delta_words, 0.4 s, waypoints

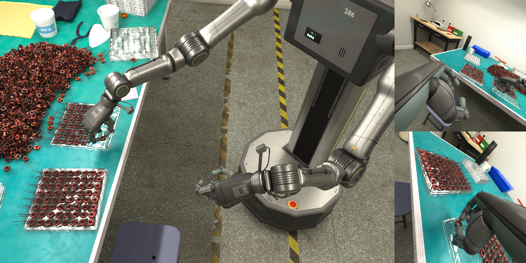R -353 1073 853, -4 100 6, -77 1 -64, 8, tips 21 36 128, 22 70 130, 7 53 77, -12 50 68, -26 49 62. L 48 901 570, -53 57 63, 76 0 65, 21, tips 20 -29 128, 20 -83 129, 8 -52 88, -12 -48 79, -25 -46 71. Camera 1875, 2 77 64, 100 -2 0

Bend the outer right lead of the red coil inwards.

R down 11 away 1 tipaway 0 close 8t500504498i501496498m500500500r500500500l500500500 L right 0 open 1t500500500i500500500m500500500r500499500l501500499
